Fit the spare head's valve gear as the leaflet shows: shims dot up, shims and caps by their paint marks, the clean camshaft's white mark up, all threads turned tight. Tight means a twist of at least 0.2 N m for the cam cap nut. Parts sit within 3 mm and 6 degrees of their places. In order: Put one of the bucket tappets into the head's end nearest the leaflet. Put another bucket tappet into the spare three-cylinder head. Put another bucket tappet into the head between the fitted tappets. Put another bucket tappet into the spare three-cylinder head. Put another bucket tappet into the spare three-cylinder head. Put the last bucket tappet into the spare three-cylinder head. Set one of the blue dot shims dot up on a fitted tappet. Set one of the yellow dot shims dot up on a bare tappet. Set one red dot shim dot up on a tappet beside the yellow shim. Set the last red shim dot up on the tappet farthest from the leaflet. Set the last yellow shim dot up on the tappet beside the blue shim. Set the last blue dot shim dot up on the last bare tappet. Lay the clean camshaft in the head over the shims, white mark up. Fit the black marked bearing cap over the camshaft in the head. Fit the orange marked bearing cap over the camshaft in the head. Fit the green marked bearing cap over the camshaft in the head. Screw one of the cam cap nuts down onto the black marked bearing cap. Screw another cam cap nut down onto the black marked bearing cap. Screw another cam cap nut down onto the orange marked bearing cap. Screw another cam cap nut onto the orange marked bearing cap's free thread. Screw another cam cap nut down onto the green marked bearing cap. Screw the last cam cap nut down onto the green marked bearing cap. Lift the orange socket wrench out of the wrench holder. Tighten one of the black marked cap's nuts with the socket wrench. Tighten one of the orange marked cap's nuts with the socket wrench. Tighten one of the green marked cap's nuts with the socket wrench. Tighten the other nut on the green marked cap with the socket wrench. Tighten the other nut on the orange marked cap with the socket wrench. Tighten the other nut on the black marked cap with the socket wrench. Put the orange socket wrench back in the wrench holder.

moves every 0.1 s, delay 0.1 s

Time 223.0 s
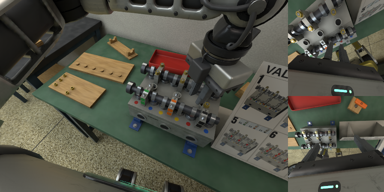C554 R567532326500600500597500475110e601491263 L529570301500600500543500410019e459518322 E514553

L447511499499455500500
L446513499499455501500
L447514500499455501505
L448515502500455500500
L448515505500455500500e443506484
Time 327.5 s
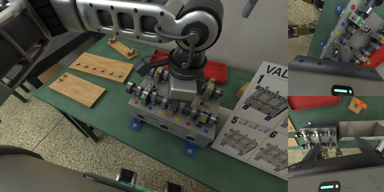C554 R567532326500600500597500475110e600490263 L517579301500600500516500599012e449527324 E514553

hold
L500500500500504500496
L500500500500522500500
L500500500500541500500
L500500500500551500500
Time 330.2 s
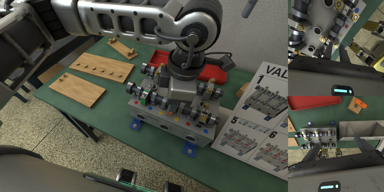C554 R568533326500600500597500475110e600490263 L517579301500600500484500401019e449529324 E514553

L499498500
L497488501500498500500
L494478503500495500500
L483477508500490500500
L471483514500486500500
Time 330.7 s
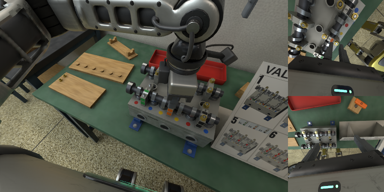C554 R568533326500600500597500475110e600490263 L516575302500600500487500401019e448527324 E514553

L462493519500483500500
L459500521500482501500
L458505521500481501500
L457508520500481500500
L457510520500481500500
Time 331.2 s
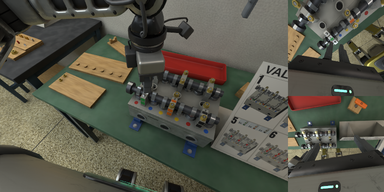C554 R568533326500600500597500475110e600490263 L497571311500600500518500402019e426526322 E514553

L458511521500481500500
L459512521500481501500
L458512520500481501505e463502479
L458512520500481500500
L458511521500481500500
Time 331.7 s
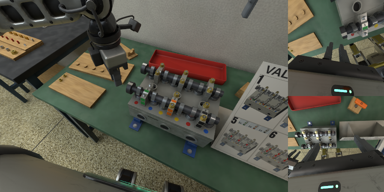C554 R568533326500600500597500475110e600490263 L474577322500600500552500415025e403530312 E514553

L458511521500481500500
L459511521500481500500
L458512520500481501500
L458512520500481501500
L458511521500481500500
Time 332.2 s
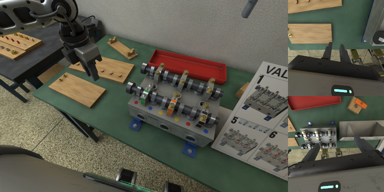C554 R568532326500600500597500475110e600490263 L451583334500600500579500438024e388532299 E514553

L458511521500481500500
L459511520500481500500
L459512520501481500500
L458512521501481501500
L458513521500481501500
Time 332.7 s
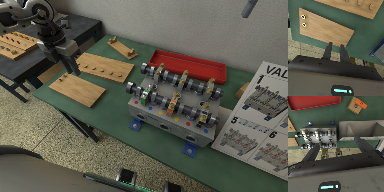C554 R568533326500600500597500475110e600490263 L429590345501600500595499470024e382532290 E514553

L459513520500481500500
L459514520500481500500
L460516520501481500500
L464519518501482500500
L473520513500487501500e504500507
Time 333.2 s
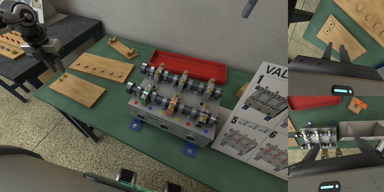C554 R568532326500600500597500475110e600490263 L406597356501600500600499506024e381534289 E514553

L483518508500492501500e504501506
L493509505501496500500
L498504501
hold
hold
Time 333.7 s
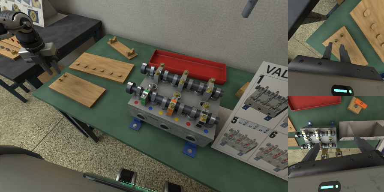C554 R568532326500600500597500475110e600490263 L398604360500600500598500520024e382535291 E514553

L500509500500498501500
L501518500
L501520499500498500500
L501516500
L500513500
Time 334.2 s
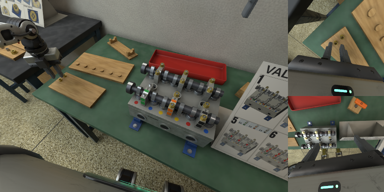C554 R568532326500600500597500475110e600490263 L398610360500600500597500523024e383536292 E514553

L500511500
L500506500
L500502500
hold
L500500500500500500475
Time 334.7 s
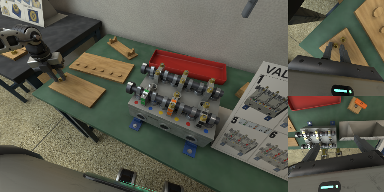C554 R567532326500600500597500475110e600490263 L398615360500600500597500523024e384538293 E514553

hold
hold
hold
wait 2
L502487499500494500500
L507474497500487500500
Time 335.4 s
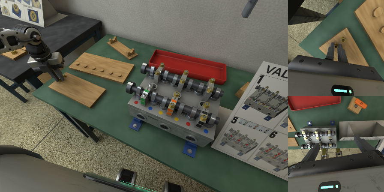C554 R568532326500600500597500475110e600490263 L398614360500600500597500524012e384538293 E514553

L518466493500473500500
L530465489499461500500
L539469486499455500500
L543474484500453500500
L546479482500452499500
